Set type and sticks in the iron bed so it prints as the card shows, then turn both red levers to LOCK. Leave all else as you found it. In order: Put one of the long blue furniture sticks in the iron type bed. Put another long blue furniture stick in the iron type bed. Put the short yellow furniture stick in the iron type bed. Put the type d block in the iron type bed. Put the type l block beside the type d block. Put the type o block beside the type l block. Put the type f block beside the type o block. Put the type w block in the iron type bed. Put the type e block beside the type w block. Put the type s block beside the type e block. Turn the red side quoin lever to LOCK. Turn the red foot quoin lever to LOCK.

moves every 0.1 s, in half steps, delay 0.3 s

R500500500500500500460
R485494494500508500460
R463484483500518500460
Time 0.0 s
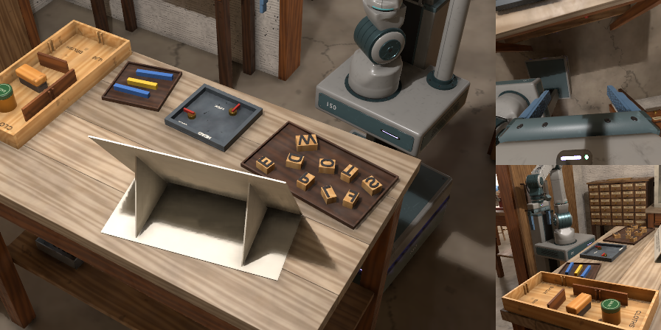C546 R498769672500600500423500564110e579687649

R431478469500534500460
R404482456500548500461
R387502448500556500500
R384528445500560500500
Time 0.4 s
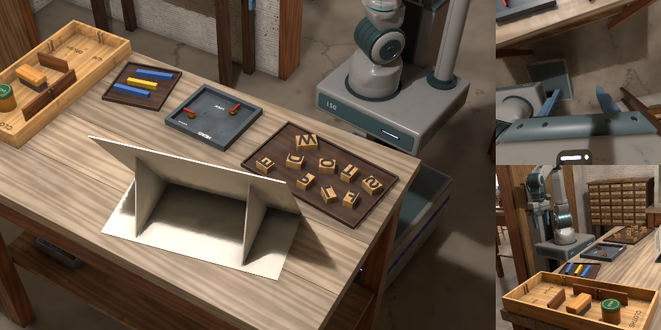C546 R493767670500600500429500570053e577687648

R389550449500560500500
R392562451500558502500
R392568451500556502500
R394568452500558502500
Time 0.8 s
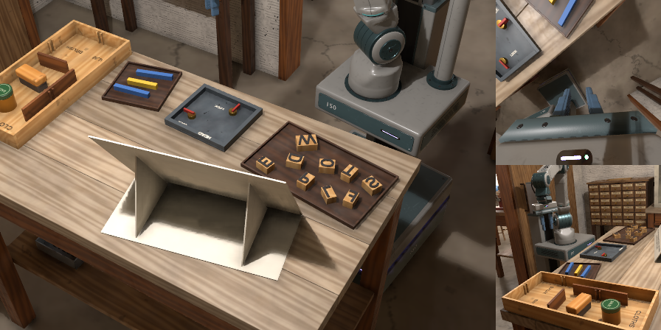C546 R471768660501600500461500592029e557692640

R392566453500558502500
R392560453500556502500
R403550458500550502500
R420540464500540502500
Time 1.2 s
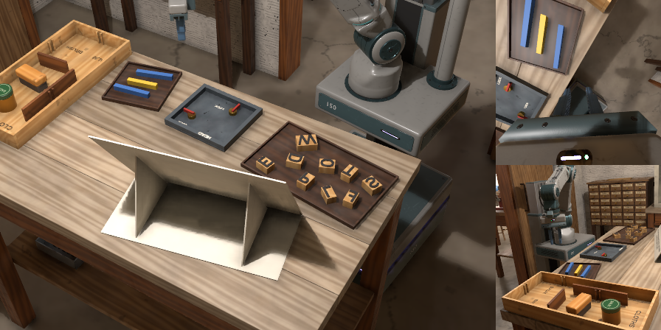C546 R450781651501600500499500600029e536704631

R450524478500526502500
R477510492
hold
hold
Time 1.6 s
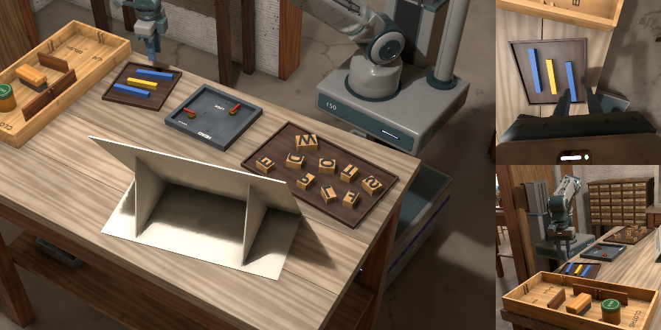C546 R432791643500600500531499595029e519720627

hold
R487518495500494500500
R475536492500488500500
R473546491500488500500
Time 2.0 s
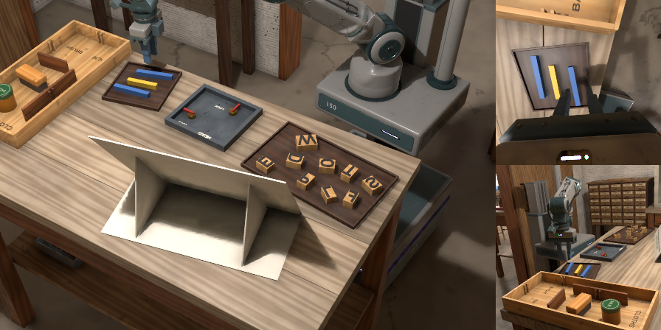C546 R430791642500600500533500594029e517723627

R483540496500492500500
R494532499
R498528500
R500516500
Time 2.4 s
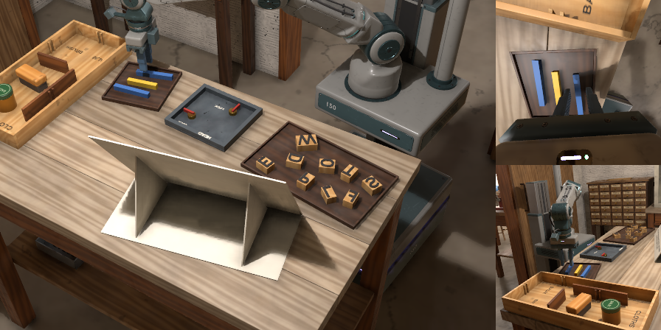C546 R426798641500600500527500596029e513727627

R500506500500500502471
hold
hold
hold
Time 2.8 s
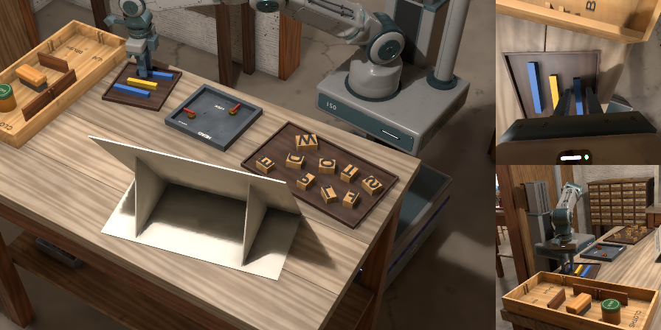C546 R426802641500600500526500597029e512729627

R500496500
R500476500
R505454497
R523440481500504500500
R546440462500508498500e544454470
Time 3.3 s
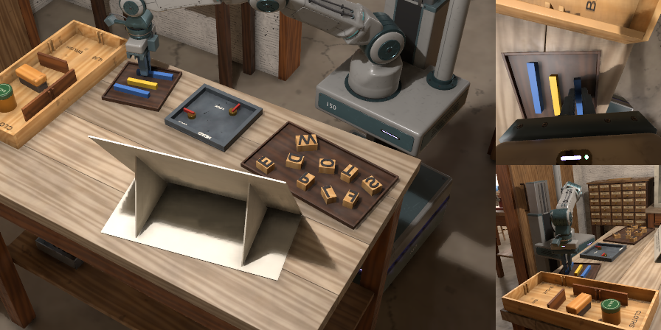C546 R426803641500600500526500597012e512729627

R572448439500514498500e569438453
R590460425500516498500
R603478416500518500500
R605492414500520500500
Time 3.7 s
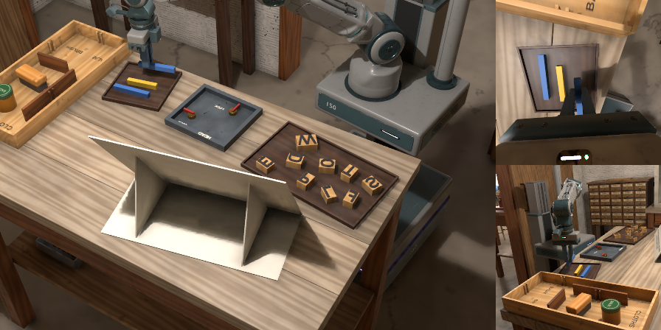C546 R430792637499600500529500596012e517723625

R605504412500520498500
R603512414500518498500
R603522416500518498500
R597532421500518500500
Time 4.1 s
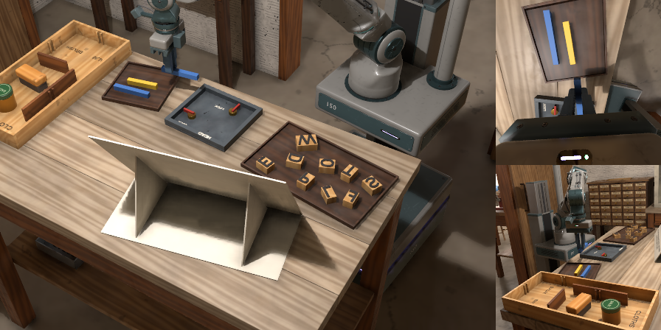C546 R449787621499600500540500592012e535709615

R579534435498516500500
R559530450498512500500e537492482
R531522475
R511514488
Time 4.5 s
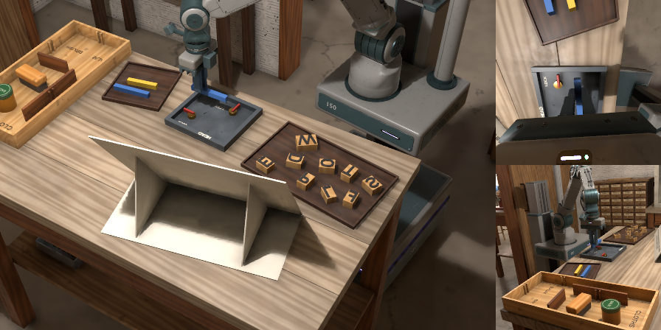C546 R469791605499600500552500586012e552702611

hold
R500502500500500498500
hold
hold
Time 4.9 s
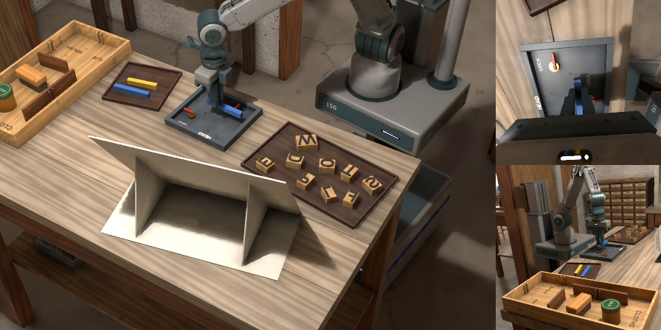C546 R477796598500600500556500583012e557701608

hold
R501502502
R503506503
R506508501500502500500
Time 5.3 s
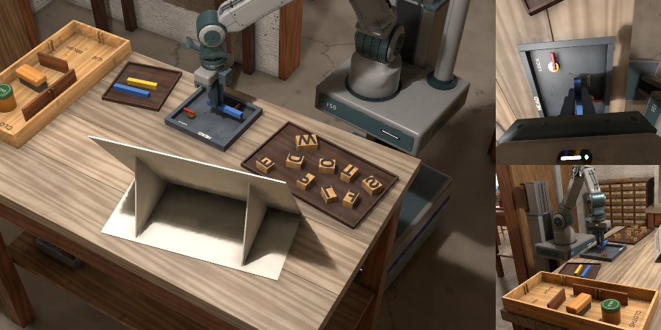C546 R477797598500600500556500583012e556701608

R506510501
R504510501
R502512500
R500510498
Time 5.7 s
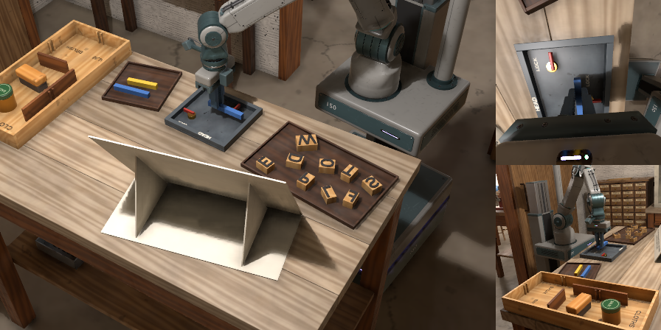C546 R478798598500600500557500582012e556701608

R502510499
R504510499
R506510501
R506510501
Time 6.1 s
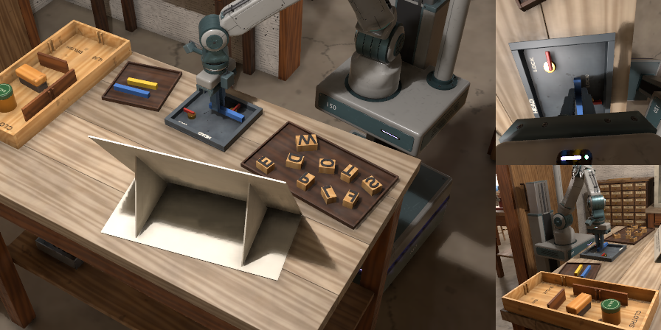C546 R478800598500600500557500582012e556701607

R506508501
R504506501
R502506500
hold
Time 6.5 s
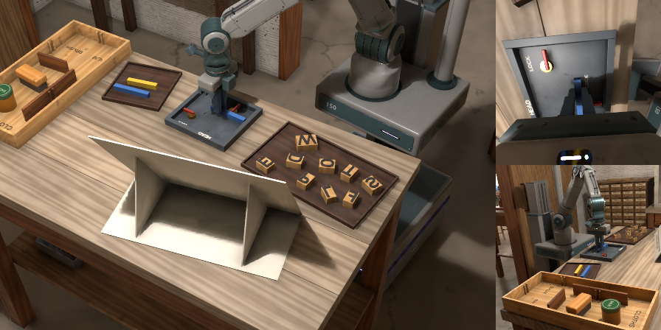C546 R479802598500600500557500582012e556701607

hold
R500500500500500500500
hold
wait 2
R500500500500500500510
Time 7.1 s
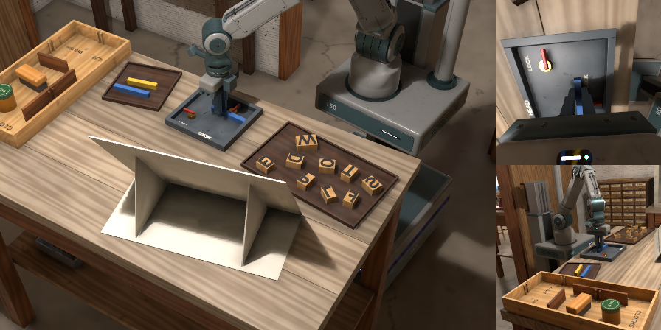C546 R480803598499600500557500582012e556701607

R500500500500500500506
hold
hold
R500498500
R500486500
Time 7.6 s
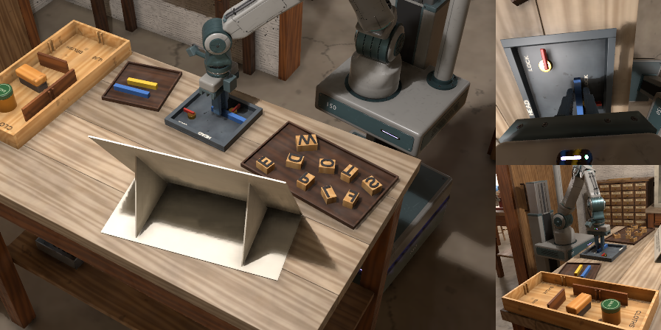C546 R480803598500600500557500582018e556701607

R495470503
R472456512500496500500
R443450523500492498511
R410452534500490498500
R389460541500488500500
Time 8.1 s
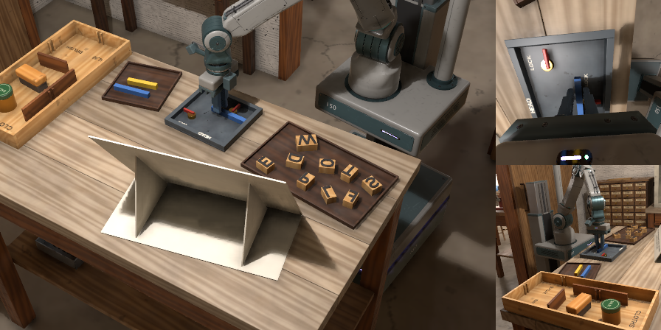C546 R479800598500600500557500582018e557700608

R378472547500488500500
R376484546500486500500
R376494546500486500500
R376500546500486502500
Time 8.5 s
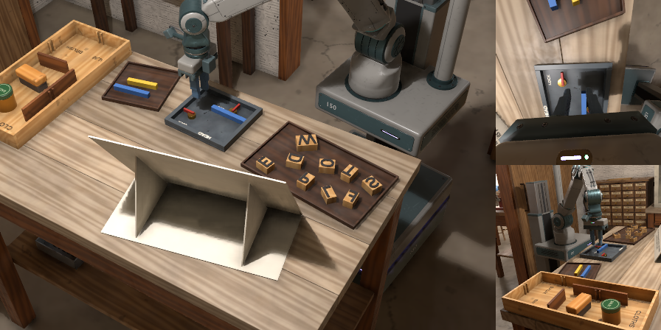C546 R464790604500600500552500586029e547705609

R378514547500488502500
R384528544500488502500
R405534537500490502500
R428530526498492501500
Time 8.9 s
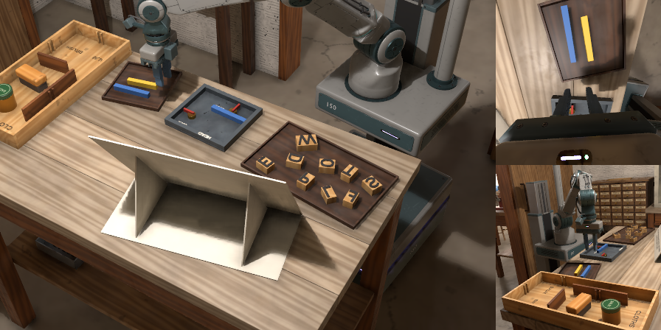C546 R439788614501600500543499590029e526718613

R460518513
hold
hold
hold
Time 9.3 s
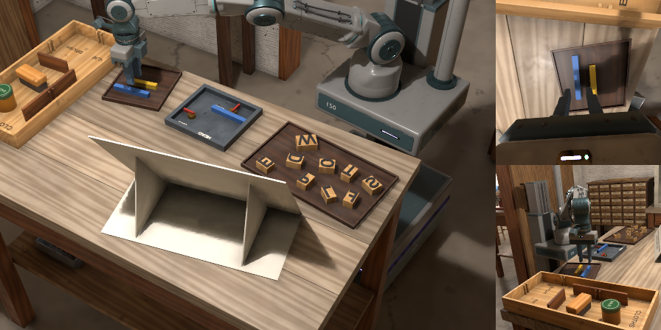C546 R420794622500600500537500593029e507738623

hold
R500518498502502500500
R503536497502504500500
R501544496500504500500
